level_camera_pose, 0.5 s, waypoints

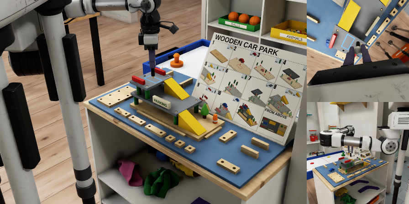R -27 539 1256, 0 100 0, -3 0 -100, 21. Base. Camera 757, -2 49 87, 100 4 0
R493635564500600500497500400021 B500500500

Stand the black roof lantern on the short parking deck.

R485637584500600500497500400020
